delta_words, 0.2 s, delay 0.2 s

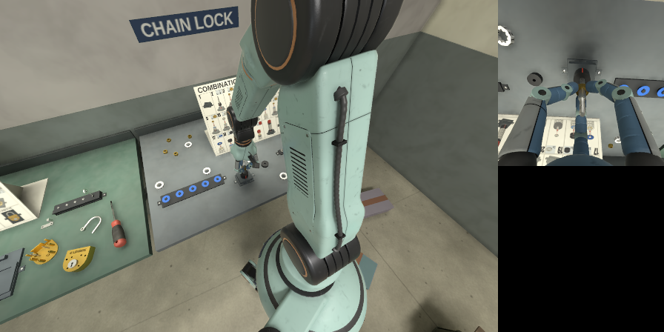R -19 576 406, 1 100 0, -100 1 2, 15, tips 0 -13 146, 14 9 146, -14 8 146. Base. Camera 672, 0 82 58, 100 0 0

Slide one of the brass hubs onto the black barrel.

R right 1 down 29 near 1 tipaway 0 close 15t500510495i487493493m514493493
